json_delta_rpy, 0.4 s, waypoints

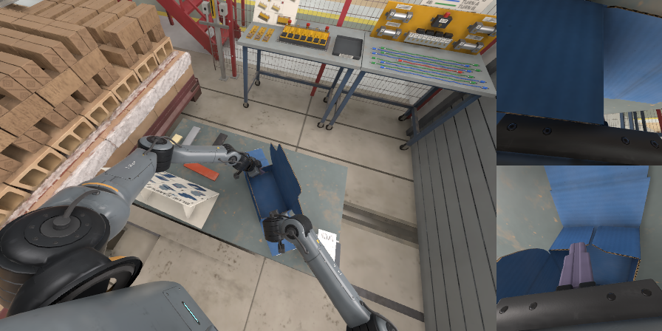R 419 44 103, 43 3 -90, -78 51 -35, 0. L 577 270 24, 47 -29 -83, 53 85 0, 6. Base. Head 41 62. Camera 208 43 894, 35 31 -88, 66 -75 0

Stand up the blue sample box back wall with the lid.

{"right": {"position": {"x": -29.3, "y": -39.4, "z": 16.0}, "rotation": {"roll": 21.4, "pitch": -4.3, "yaw": 5.7}}, "left": {"position": {"x": -0.4, "y": -0.2, "z": -4.1}, "rotation": {"roll": -0.3, "pitch": -0.3, "yaw": 0.0}, "grip": 0.00}, "base": {"forward": 0.0, "left": 0.1, "turn_left": 0.0}}
